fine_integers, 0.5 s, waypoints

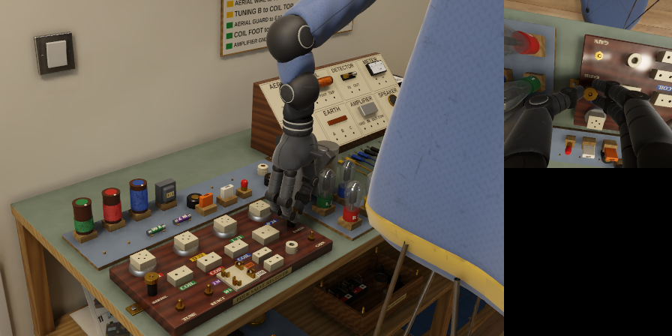R 517 -117 66, -2 -3 -100, -9 100 -2, 12, tips 0 -17 176, 15 16 178, -15 18 178. Base. Camera -166 665 670, 65 -62 -44, -68 -73 4
51651,-11744,6607,1469,-31197,387,1166,0,-1693,17598,1517,1647,17799,-1517,1798,17751,0,0,0

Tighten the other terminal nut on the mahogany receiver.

51357,-11538,6653,-12970,-28568,502,0,0,-663,17183,1517,844,17505,-1517,1000,17480,5,-10,-7
